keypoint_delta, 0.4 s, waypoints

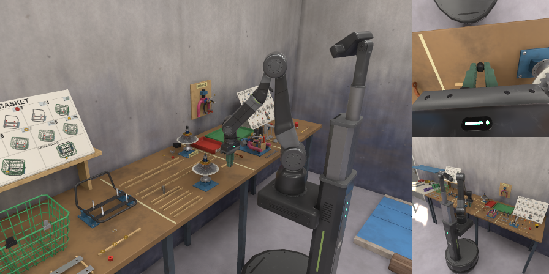R 119 739 1434, 0 100 0, -66 0 -76, 15. Base. Camera 812, 0 38 93, 100 1 0

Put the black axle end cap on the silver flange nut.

R422394445497500493506500505 B500500500
